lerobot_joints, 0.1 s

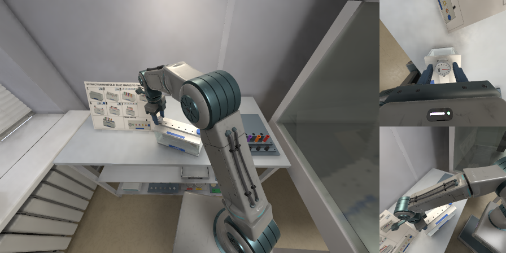R joints -46 31 0 81 0 69 148, 450 408 171, -1 0 -100, 98 -20 -1, 50. Torso joints 480. Base. Camera 2 164 641, 67 12 -74, 17 -98 0
{"j1.pos": -46.3, "j2.pos": 30.6, "j3.pos": -0.2, "j4.pos": 81.0, "j5.pos": 0.4, "j6.pos": 68.7, "j7.pos": 147.6, "grip.pos": 45, "t1.pos": 480.4, "forward.pos": 0.0, "left.pos": 0.0, "turn_left.pos": 0.0}

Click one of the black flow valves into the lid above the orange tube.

{"j1.pos": -46.3, "j2.pos": 29.8, "j3.pos": -0.3, "j4.pos": 80.1, "j5.pos": 0.3, "j6.pos": 70.3, "j7.pos": 147.5, "grip.pos": 45, "t1.pos": 480.6, "forward.pos": -0.1, "left.pos": 0.0, "turn_left.pos": 0.0}
